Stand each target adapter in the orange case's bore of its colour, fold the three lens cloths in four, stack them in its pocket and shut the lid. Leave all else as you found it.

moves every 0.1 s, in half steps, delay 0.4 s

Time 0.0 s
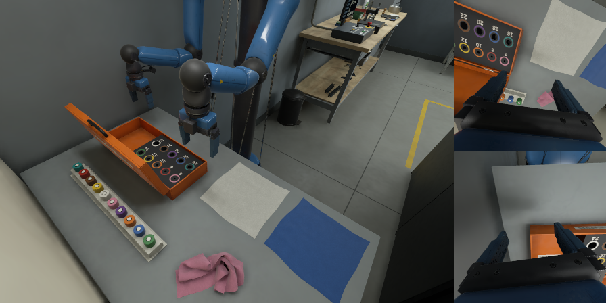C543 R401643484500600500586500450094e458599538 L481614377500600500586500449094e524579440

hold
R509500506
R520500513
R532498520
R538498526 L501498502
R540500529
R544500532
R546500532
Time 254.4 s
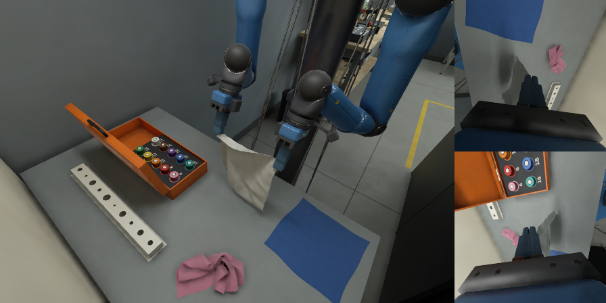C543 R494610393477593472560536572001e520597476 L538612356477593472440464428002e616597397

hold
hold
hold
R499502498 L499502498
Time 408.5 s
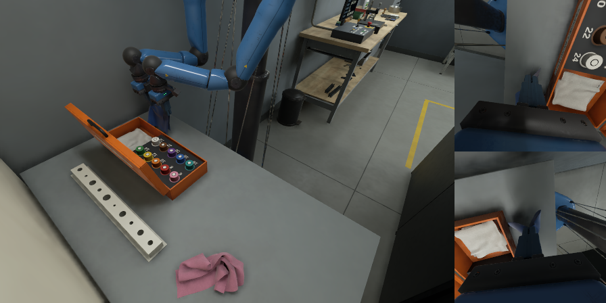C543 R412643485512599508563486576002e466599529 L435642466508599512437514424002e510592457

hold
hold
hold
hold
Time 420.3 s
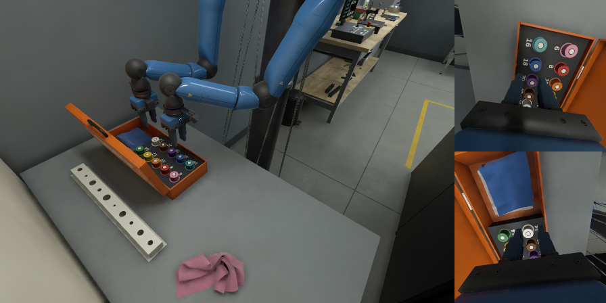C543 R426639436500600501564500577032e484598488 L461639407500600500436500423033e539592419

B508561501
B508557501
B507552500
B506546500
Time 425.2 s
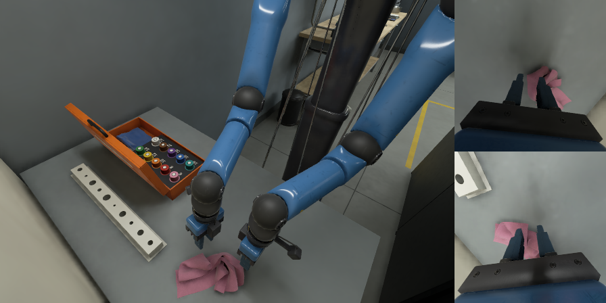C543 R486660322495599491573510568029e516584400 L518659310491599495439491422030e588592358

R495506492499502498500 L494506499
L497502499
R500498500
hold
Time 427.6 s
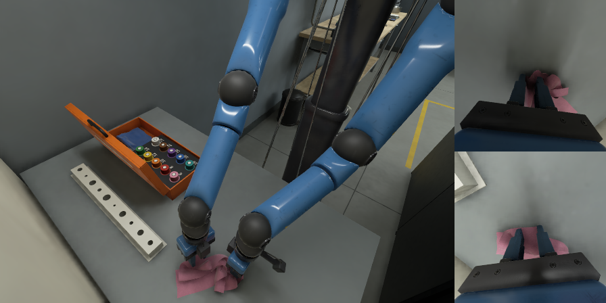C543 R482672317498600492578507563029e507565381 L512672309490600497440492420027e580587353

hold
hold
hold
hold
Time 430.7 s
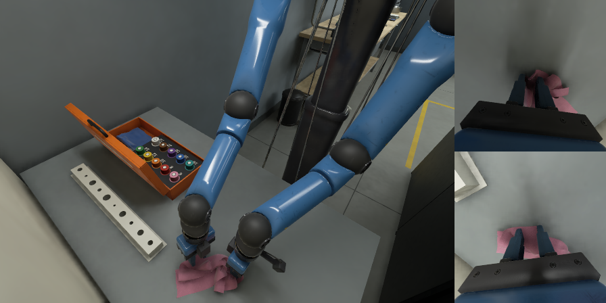C543 R482671317498600491578507563029e511587392 L512672309491600498440492420023e583598354

hold
hold
R499504498
R499510498
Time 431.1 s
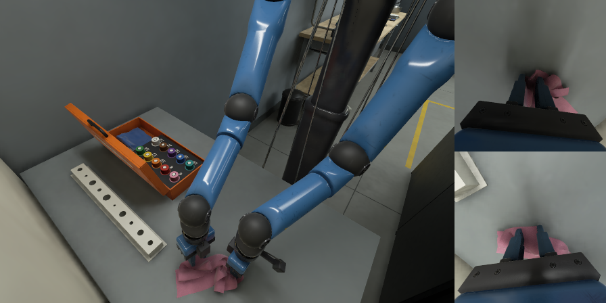C543 R482671317498600492578507563029e511587391 L512672309491600498440493420023e583598354

R498514497 L503510501
R498514497
R500514500500500500497
R498510501500500500509
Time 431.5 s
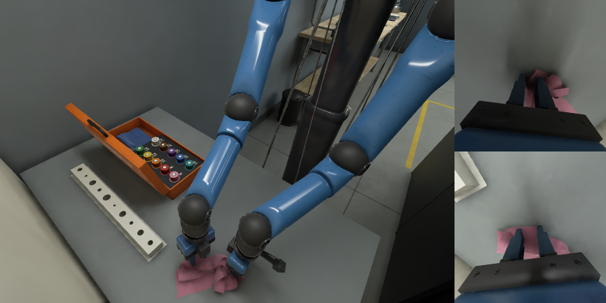C543 R482672316498600492578507563029e511586391 L512672309491600498440493420023e583598354

R498510501500500500490
hold
R500508500499500503497 L503510501500500500496
hold
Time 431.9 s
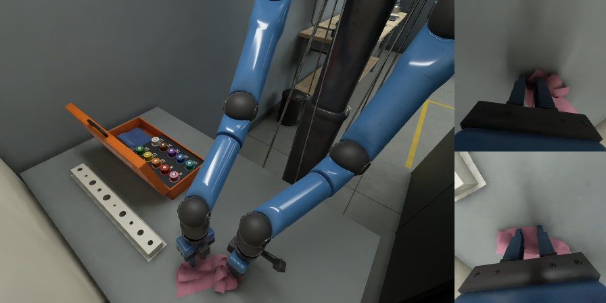C543 R482672316498600492577507563029e511585390 L512672309490600498440492420023e583598354

R501510502500500500500
R498508501
hold
hold
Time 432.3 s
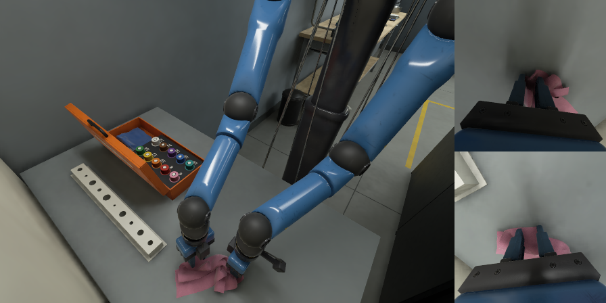C543 R482672316497600492577507563019e511585390 L512672309490599497440492420023e583598354

R501510502500500500495 L502510499500500500496
hold
L500508500
hold
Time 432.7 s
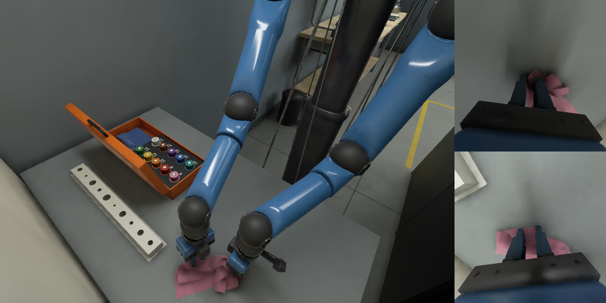C543 R482672316498600492577507563023e511585390 L512672310490599498440492420019e583598354

L502510499
hold
hold
R498510501
R498510501500500500495 L500510500501500497496
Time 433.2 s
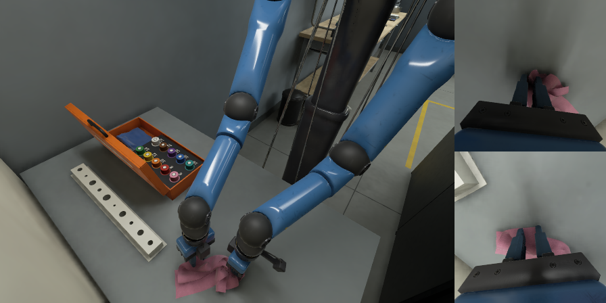C543 R482672316498600492577507563023e511585390 L512672310490599498440492420016e583598355

hold
L502510499500500500495
hold
R498508501
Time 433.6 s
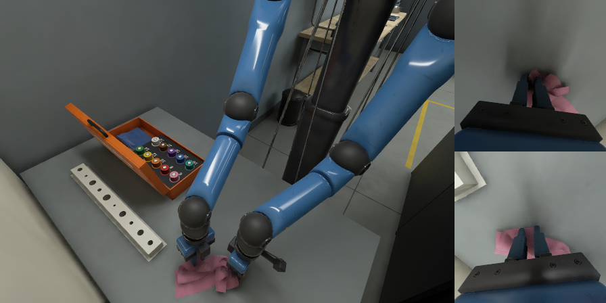C543 R482672316498600492577507563013e511585390 L512672310491600498440492420016e583598354

hold
R498508501500500500496 L500510500502500499497
L500510500502500499497
R498510501
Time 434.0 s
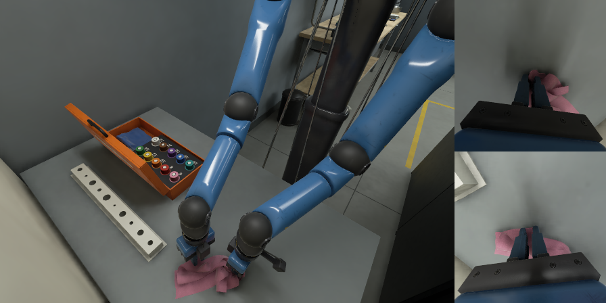C543 R482672316498600492577507563013e511585390 L512672310490600497440492420012e583598355

hold
hold
R497508499
R497508499500500500497 L503510501500500500497
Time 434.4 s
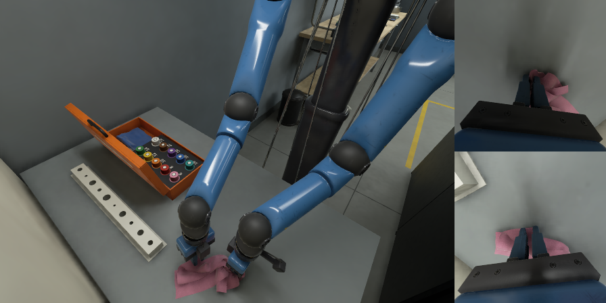C543 R482672316498600492578507563008e511585390 L512672310491600498440492420009e582598354

hold
R500508500500500500506
hold
hold
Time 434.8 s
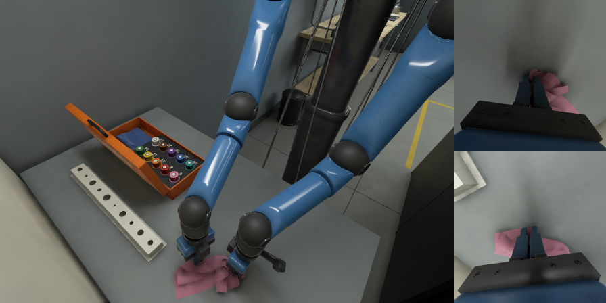C543 R482672316498600492578507563001e511585390 L512672310490599497440492420006e583598355

R500510500 L503510501502500499490
R501510502500500500495
hold
hold
hold
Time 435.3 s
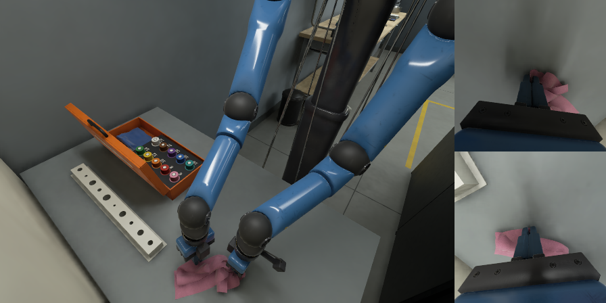C543 R481672316498600492578507563004e511585390 L512672310490599497440492420004e583598355

hold
hold
hold
R500510500
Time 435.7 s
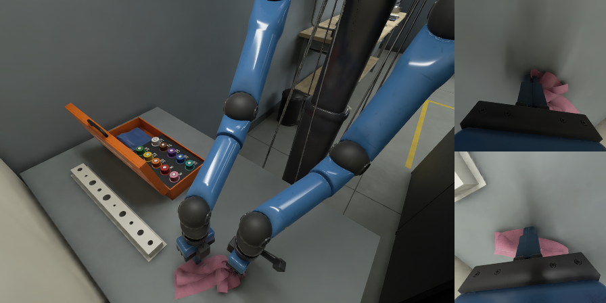C543 R482672316498600492578507563000e511585390 L512672310490599497440492420004e583598355

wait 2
R500508500 L502506499
R500496500e501490502 L503494501e500488500
R500478500e501472502 L502476499e500470500
R500462500e500460500 L500460500e499458498
R501458502e500456500 L501458502e499456498
R502468503e499466498 L501468502e499466498
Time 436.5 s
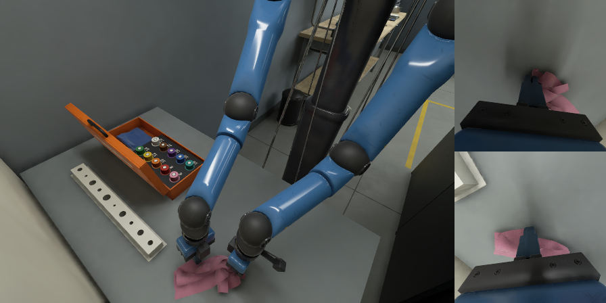C543 R482671316498600492578507563000e511585390 L512671310491600498440493420002e583598355

R501484502
L500498500
hold
hold
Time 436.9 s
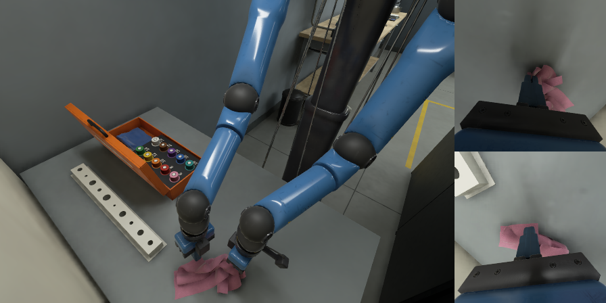C543 R482664316498600492578507563000e511576390 L512663310491600498440492420002e583589355

hold
hold
R500494504 L503492501
R502486506501496497510 L504484500498500501500
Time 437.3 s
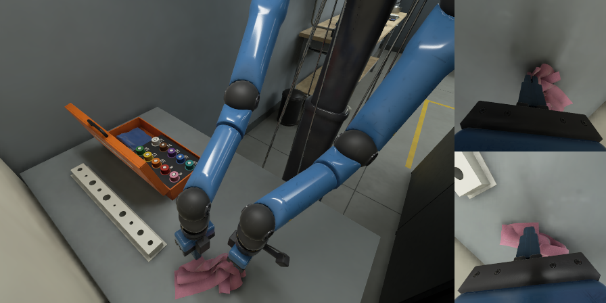C543 R481664316498600492578507563000e511576390 L512663309491600498440493420002e583589355

R503476508498490494507 L505472497495502503500
R502466511497488492510 L508460495493502504500
R503460517499486491500 L511450495492502505500
R505454518498484489510 L512442493489504505500
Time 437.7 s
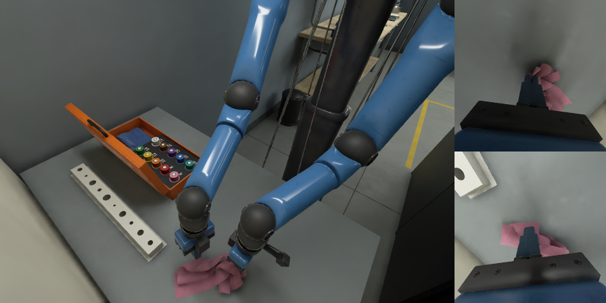C543 R482662317499600492577506564000e511577391 L513661309490599497440492420002e584590355

R506454517497484488500 L512440493489504505500
R508458516495486489514 L512440493490502506500
R510464512491490486500 L512440493490502506500
R512470511490496485504 L514440491490502506500
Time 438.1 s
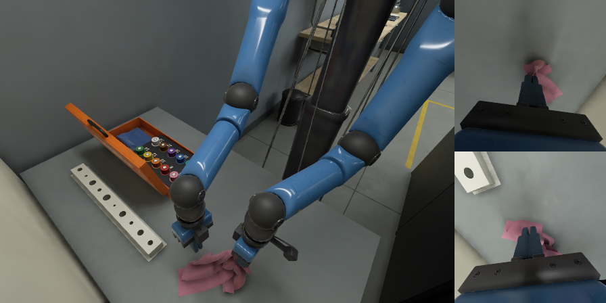C543 R482653320506599490570503572004e511581397 L515651308486599491439484423002e589592358

R514474510488498484500 L515440490490500506500
R515478509487498482503 L515442490488500507500
R517478508487500482500 L517442489486500509500
R518476510487500482504 L518442487486500509500
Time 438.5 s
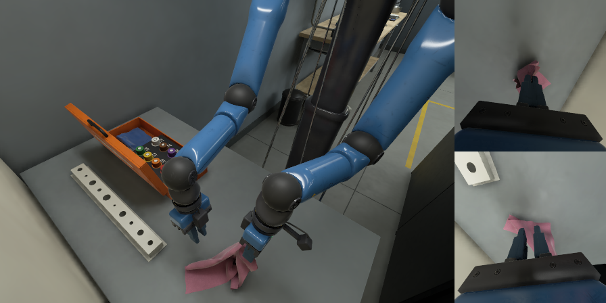C543 R484645323517597485564500577022e511585402 L518637306481597483439475425002e593594361

R515476509487500482500 L519442488488500507500
R515478509487500482503 L517440489488498507500
R514478508487500482500 L516442488486498509500
R518480505487500482500 L516442488486500509500
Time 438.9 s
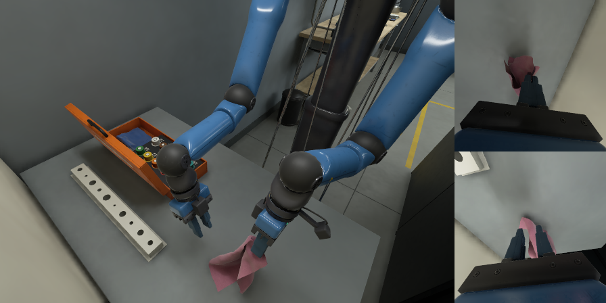C543 R488640325530592475564500577029e511588408 L521624304475593474440464428002e597595363

R518482503485500484500 L517440489486500509500
R522486501485500484504 L519440488486498509500
R524490497487500482500 L520440490488498507500
R524490492488500484500 L518440491488500507500
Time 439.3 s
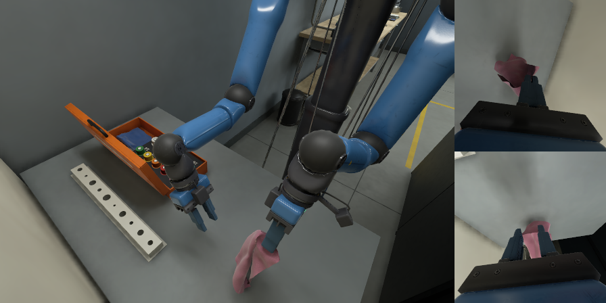C543 R491635326542584466564500577032e511590413 L525611301469589465444454432002e599596364

R524492492488500484500 L516440492488500510500
R525494494487500482504 L515442493488500510500
R523494495487500482500 L516444495489500509500
R522492493486500485500 L516446495491500508500
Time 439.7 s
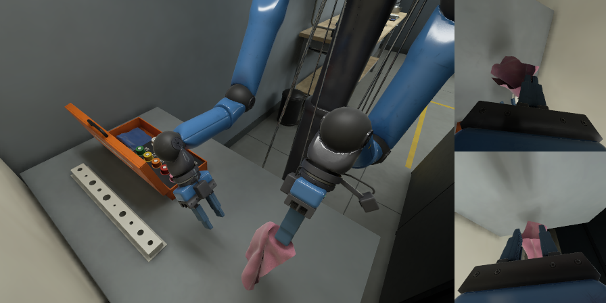C543 R496632326551575458564500577036e512591416 L529597299464583457447444436002e600596364

R519492493488500489500 L513452494491500508500
R516496495491500489500 L511460495492500505500
R512496497494500490500 L510468496493500504500
R509496499496500493503 L506476498495500503500
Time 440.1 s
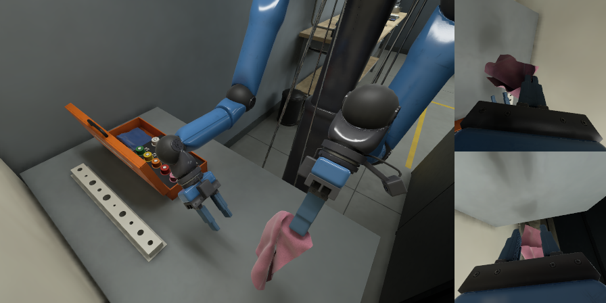C543 R501631324560563450564500577040e513592418 L533585298458576450452435441002e600596364

R506498498495500496500 L503484498497500502500
L502490499
R502500499499500498500 L502494499499500503500
hold
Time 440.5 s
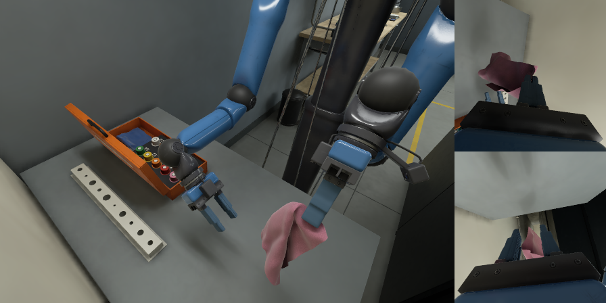C543 R504630323564556447564500577040e514592419 L535578297456572446454430445002e600596363

hold
hold
hold
hold
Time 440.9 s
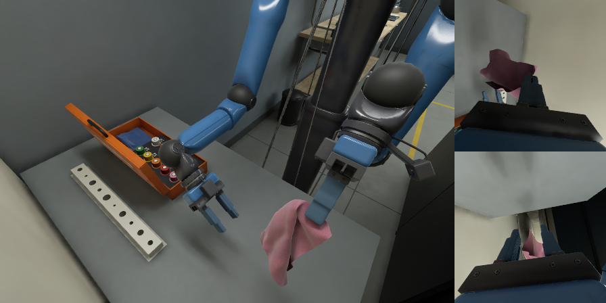C543 R505630323565554446564500577043e514592419 L535576296455571446455429445002e600596362

hold
hold
hold
hold
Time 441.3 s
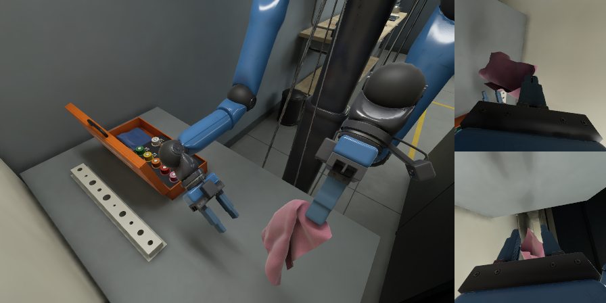C543 R505630323565554446564500577043e514592419 L535576296455571446455429445002e600596362

hold
hold
hold
hold
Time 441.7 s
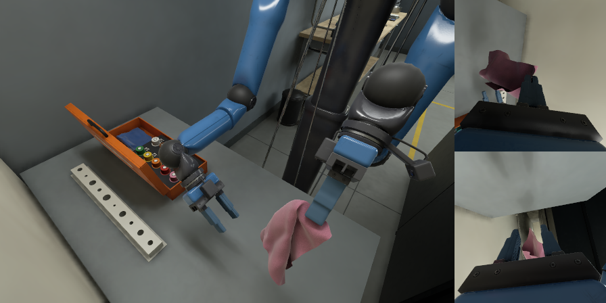C543 R505630323565554446564500577043e514592419 L535576296455571446455429445002e600596362

hold
hold
hold
hold
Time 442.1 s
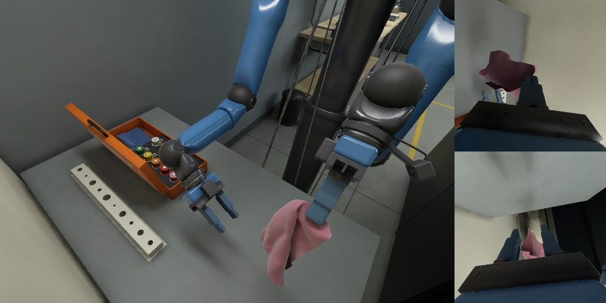C543 R505630323565554446564500577043e514592419 L535576296455571446455429445002e600596362

hold
hold
hold
hold
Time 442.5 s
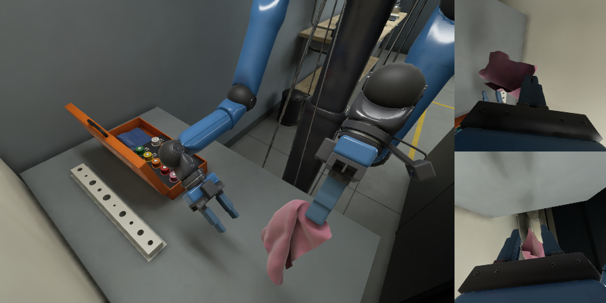C543 R505630323565554446564500577043e514592419 L535576296455571446455429445002e600596362

hold
hold
hold
hold
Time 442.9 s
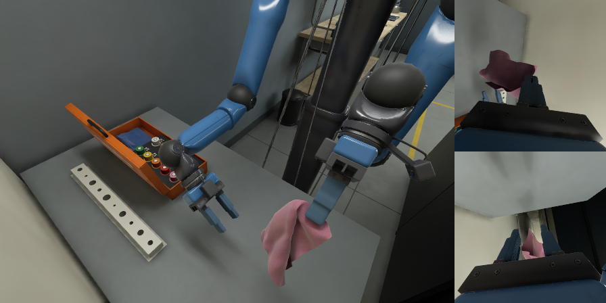C543 R505630323565554446564500577043e514592419 L535576296455571446455429445002e600596362

hold
hold
hold
hold
hold
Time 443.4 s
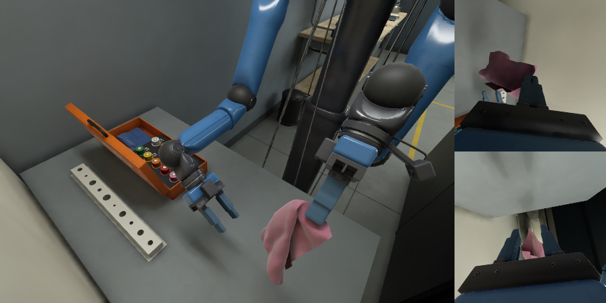C543 R505630323565554446564500577043e514592419 L535576296455571446455429445002e600596362

hold
hold
R501498502
R503494505500504500500
R506492510500508500503
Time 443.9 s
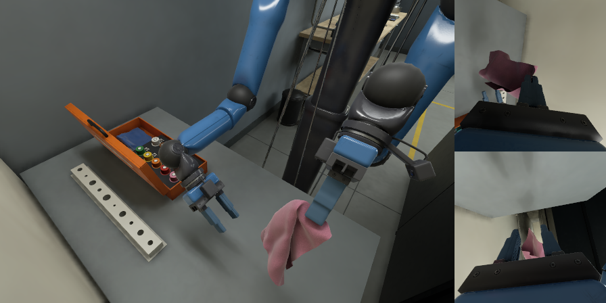C543 R505630323565554446564500577043e514592419 L535576296455571446455429445002e600596362

R512484519500514500500
R517476527500520500506
R521470534500526500500
R525466539500528500509
R525466539500530500500
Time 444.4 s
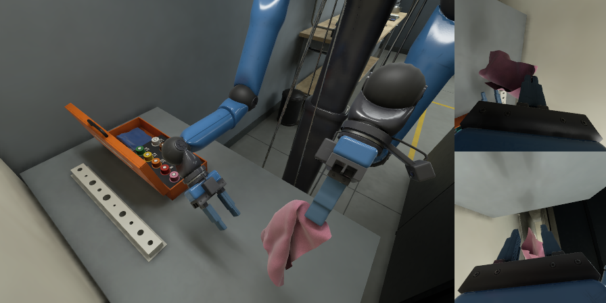C543 R506628325561554443568500573043e517595423 L535576296455571446455429445002e600596362

R526466533499530498503
R529468527499530498500
R532470520500530500503
R533470515500530500500
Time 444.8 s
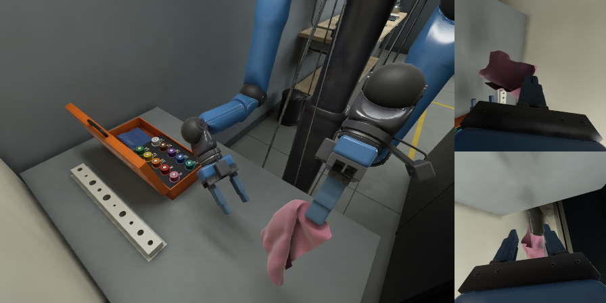C543 R511621333547555431582500557052e529598439 L535576296455571446455429445002e600596362

R534470512498528501500
R531474511498526501500
R527478509499522498503
R519482507499516498500
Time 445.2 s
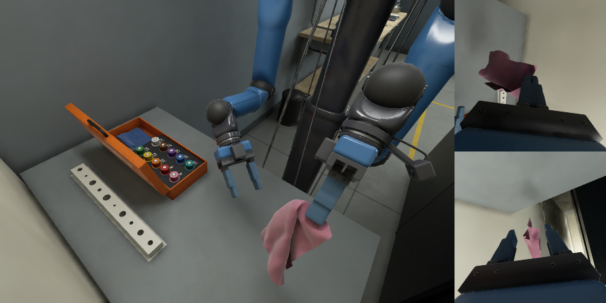C543 R518614338530555422593500536058e537599453 L535576296455571446455429445002e600596362

R510488505500510500500
R506496501
hold
hold
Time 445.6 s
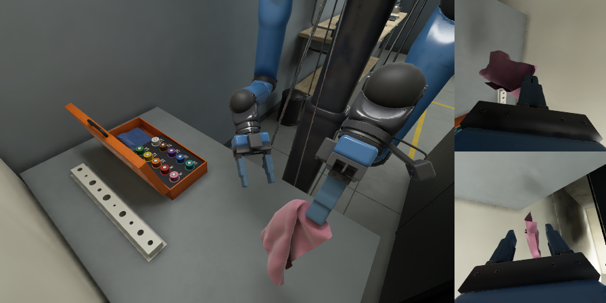C543 R523609340516554418598500519061e539597462 L535576297455571446455429445002e600596362

hold
hold
hold
hold
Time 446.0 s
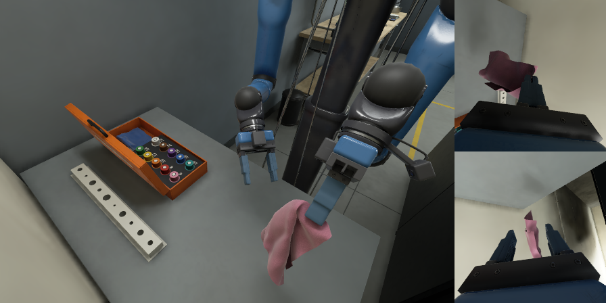C543 R524609340515554417598500518061e539597462 L535576296455571446455429445002e600596362

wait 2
R501500497500502500500 L500500500500498500500
R498500494497504499496 L501500502500494500500
R500500488497508499500 L501498502500490500500
R499500484497514499491 L500498500497488499500
R498498478496516500500 L497500499497484499500
R498498475494518502495 L500500500500482500500
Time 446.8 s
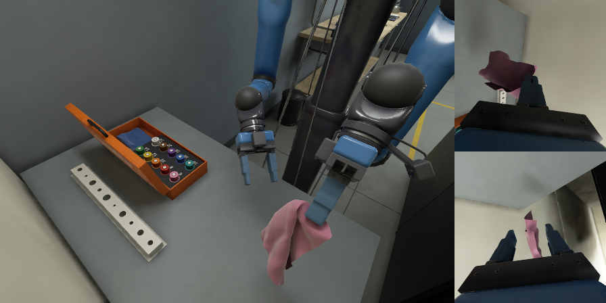C543 R524609340514554417599500516061e539597462 L535576296456571445456429444002e600596362

R498500475494518502500 L500498500500482500500
R499500477496518500496 L500500500498482501500
R499498477496518500500 L500500500498480501500
R500498474494518502495 L500498500500480500500
